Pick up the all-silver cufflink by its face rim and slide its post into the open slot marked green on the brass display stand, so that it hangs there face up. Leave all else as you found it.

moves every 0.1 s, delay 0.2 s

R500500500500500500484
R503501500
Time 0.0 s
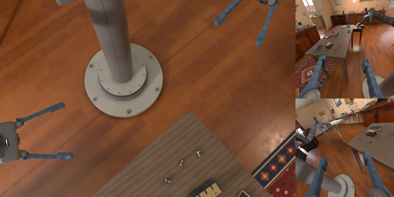C574 R446677281590536525516526405124e356684337 L567670349446539425428525565124e575684466

R508502499500498500469
R518504497500496500500
R527506495499494500460
R539509494498491501465
R549512493496488502476
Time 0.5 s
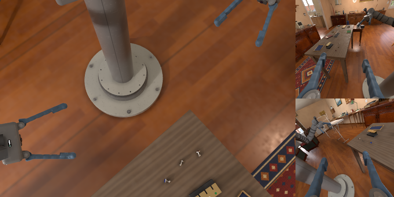C574 R449678280589536527519525405100e359684333 L567670349447539425428525565124e575684466

R558515492494485503500e546493457
R562518491491482505485e554487453
R565521490488480508500
R565524490485478511486
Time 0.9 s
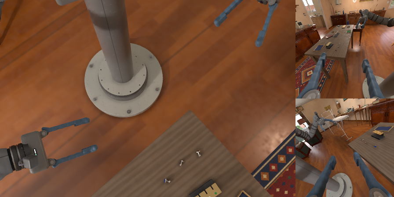C574 R466683278583539538532522408057e373682319 L567670349447539425428525565124e575684466

R564527490482477513500
R562530489478476515492
R561532488475476517500
R559533488472476518500
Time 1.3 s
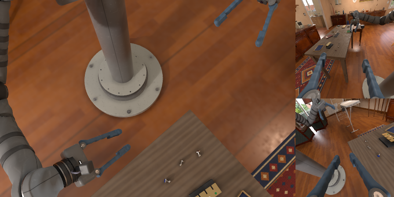C574 R490692274563559551557511418026e395670302 L567670349447539425428525565124e575684466

R557534487469476519500e583459485
R555535487467477520500
R553535487466479520500
R549533487466481519500
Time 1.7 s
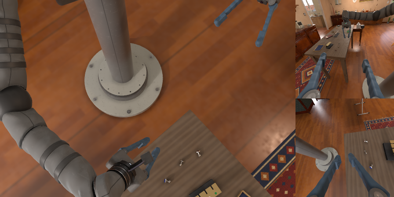C574 R508702270537582544575502433026e423655295 L567670349447539425428525565124e575684466

R543529488469483517500
R537524490473486514500e560481521
R529518492479490511500e546486520
R520513495485493507500e532491516
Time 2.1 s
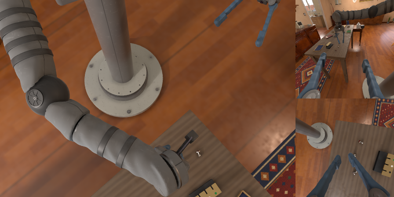C574 R525714265507599513589500454026e449646300 L567670349447539425428525565124e575684466

R513509497490496504500e519495510
Re509496505
hold
hold
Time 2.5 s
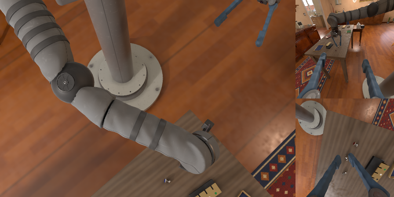C574 R530717264500600500591500459026e457644304 L567670349447539425428525565124e575684466

hold
R500500500500500500500
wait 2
R500503500
R500506500500501500500
R500512500
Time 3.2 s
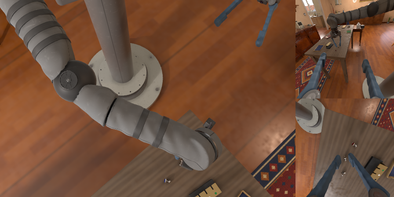C574 R530718264500600499591500460026e458643304 L567670349447539425428525565124e575684466

R500515500500502500500
R500516500
R500514500
R500511500
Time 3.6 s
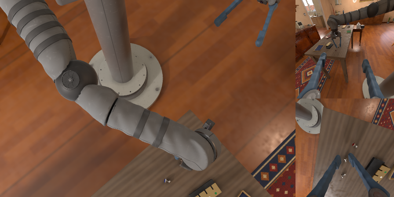C574 R530722264500600499591500458026e459646305 L567670349447539425428525565124e575684466

R500507500
hold
hold
hold
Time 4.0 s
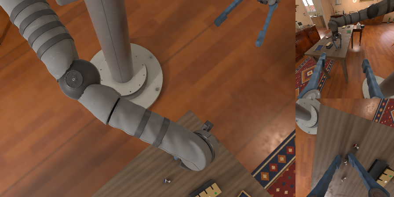C574 R530725264500600499591500458026e460647306 L567670349447539425428525565124e575684466

R500500500500500500485
hold
hold
hold
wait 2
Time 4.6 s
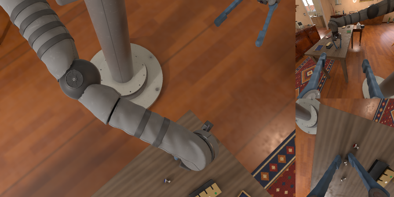C574 R530725264500600499591500458014e460647306 L567670349447539425428525565124e575684466

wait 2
R501498500
R501496500499502499500
R502491499499505496500
R502487498499509493500
R504483497498514488500
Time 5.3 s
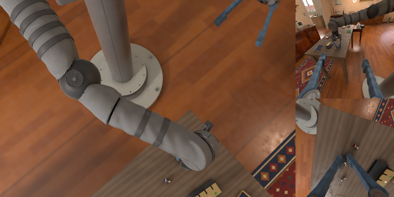C574 R531724264501600498590498456013e458647305 L567670349447539425428525565124e575684466

R507480497498519483500
R509479495499524478500
R510479493500528474500e449522486
R512482491502530472500
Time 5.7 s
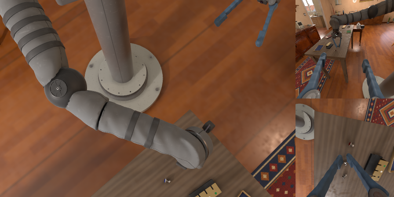C574 R532718263514599494580485442013e445650299 L567670349446539425428525565124e575684466

R513485491504530470500
R515488489506529469500
R515491488508528468500
R515494486511527467500
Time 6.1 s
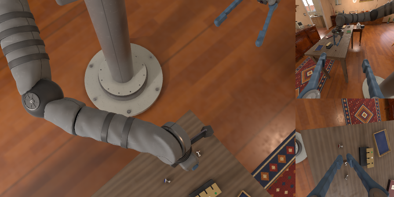C574 R537713260541590487548466419013e430661298 L567670349446539425428525565124e575684466

R515496485513525467500
R515498483514524466500
R515500482515522466500
R514502482516519467500
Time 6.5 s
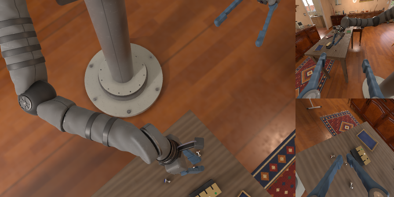C574 R542710255567572480508466406013e423676306 L567670349446539425428525565124e575684466

R512503482515516470500e510535536
R510504483513513474500
R509504486511510479500
R507504489507507486500
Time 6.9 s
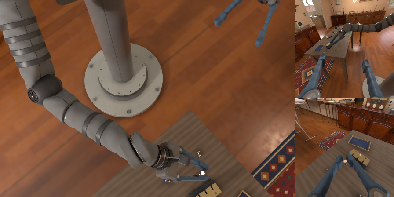C574 R546710249584548474478487403013e426688317 L567670349447539425428525565124e575684466

R505503493505505491500
hold
R501501498
hold
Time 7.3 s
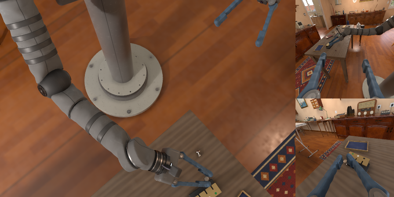C574 R548711245589536471469499405013e429691321 L567670349447539425428525565124e575684466

hold
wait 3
R501500499
R502500497
R504500495
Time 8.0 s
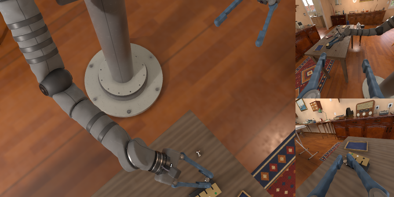C574 R548711245589535471469500405013e429691321 L567670349447539425428525565124e575684466

R505500493
R505500492
R505500492
R505500492
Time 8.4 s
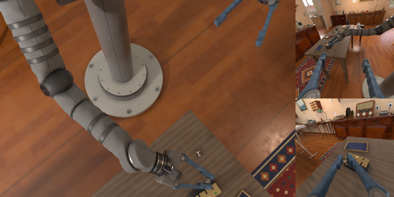C574 R550711243589535471469500405013e431689320 L567670349447539425428525565124e575684466

R506500492
R506500491
R505500492
R504500494
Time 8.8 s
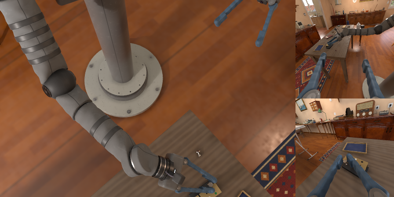C574 R551711241589535471469500405013e434686318 L567670349447539425428525565124e575684466

R503500495
hold
hold
hold
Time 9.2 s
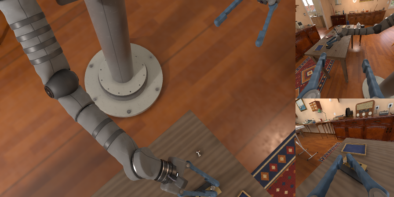C574 R553711238589535471469500405013e436684317 L567670349447539425428525565124e575684466

hold
R500500500500500500509
hold
hold
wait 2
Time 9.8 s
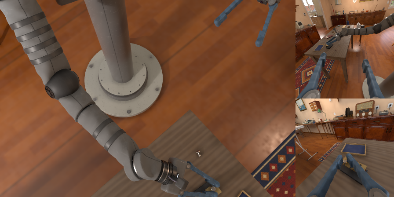C574 R553711238589535471469500405022e436684317 L567670349447539425428525565124e575684466

hold
R500499500500500500503
R499498500
R498495501500500500513
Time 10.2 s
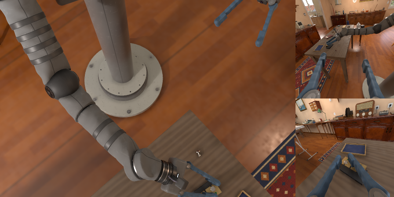C574 R553711238589535471469500405025e436684317 L567670349447539425428525565124e575684466

R495491502500500501500
R490487503501500504517
R484482505502500507500
R477478507504500511516
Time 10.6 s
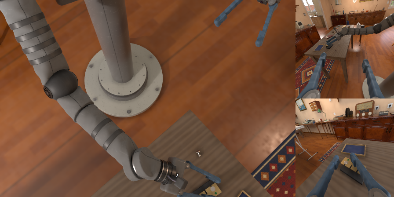C574 R551709239588536471469500405054e434685316 L567670349446539425428525565124e575684466

R471475510505499514500
R468474510505499515500
R468476509505500515500
R473481508504500513500
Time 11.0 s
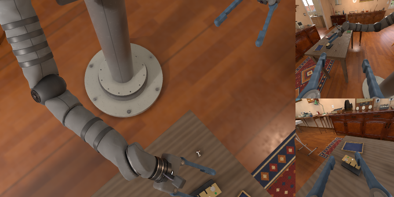C574 R543701242583549473469500405070e424682311 L567670349446539425428525565124e575684466

R480486506503500510500
R487491504503499507500
hold
hold
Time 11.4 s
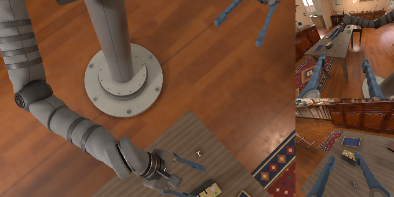C574 R535695244576560475468500405070e418676306 L567670349446539425428525565124e575684466

hold
R500500500500500500500
hold
hold
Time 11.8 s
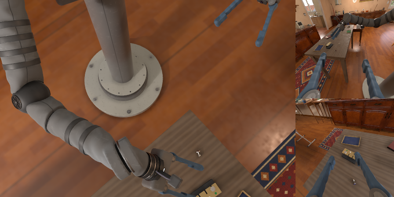C574 R534695244575562476469500405070e418675305 L567670349447539425428525565124e575684466

hold
hold
hold
hold
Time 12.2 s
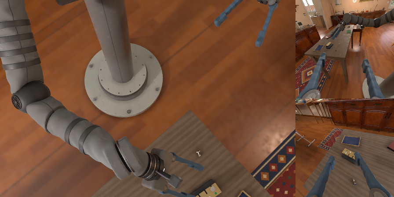C574 R534695244575562476469500405070e418675305 L567670349447539425428525565124e575684466

hold
hold
hold
hold
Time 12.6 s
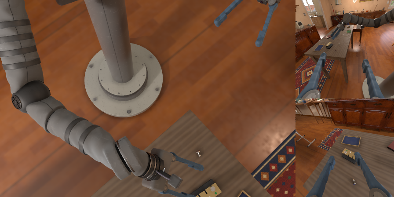C574 R534695244575562476469500405070e418675305 L567670349447539425428525565124e575684466

done
